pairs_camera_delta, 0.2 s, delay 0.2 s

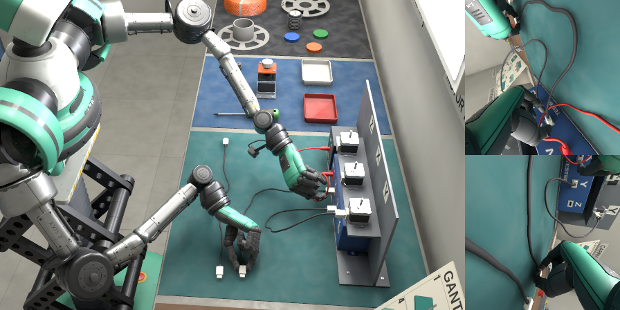R 25 252 1144, -2 98 -19, 100 1 -2, 4, tips 16 33 124, 16 58 125, 7 45 62, -10 43 56, -22 42 51. L 225 83 1254, 89 39 23, 19 -78 59, 15, tips 14 -26 124, 15 -68 125, 7 -44 73, -10 -41 63, -22 -40 57. Base. Camera 1840, 0 -73 -68

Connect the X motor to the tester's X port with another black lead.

R: position x=+0 y=+0 z=+0 grip=-4 thumb thumb_x=+2 thumb_y=+15 thumb_z=-5 index index_x=+2 index_y=-15 index_z=-6 middle middle_x=+0 middle_y=+0 middle_z=+0 ring ring_x=+0 ring_y=+0 ring_z=+0 little little_x=+0 little_y=+0 little_z=+0 | L: position x=-51 y=-27 z=+0 rotation rx=-1.3 ry=-5.5 rz=-5.2 grip=+1 thumb thumb_x=+1 thumb_y=+0 thumb_z=+0 index index_x=+0 index_y=+0 index_z=+0 middle middle_x=+0 middle_y=+0 middle_z=+2 ring ring_x=+0 ring_y=+1 ring_z=+2 little little_x=+1 little_y=+1 little_z=+2 | base forward=+0 left=+0 turn_left=+0.0
